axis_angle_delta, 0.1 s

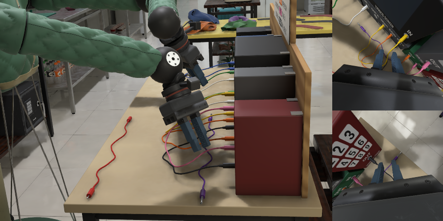R 843 -561 120, 40 -30 -87, -59 -80 0, 23. L 822 -265 195, 41 30 -86, 60 -80 0, 23. Base. Camera 946 -1605 567, -16 93 -32, 99 15 -7

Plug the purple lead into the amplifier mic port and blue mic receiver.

right position: 0.1 -0.6 0.0; rotation: -0.01 -0.01 -1.00 9.9
left position: 0.1 3.3 0.0; rotation: 0.01 0.00 1.00 9.7
base: 0.0 0.0 0.0
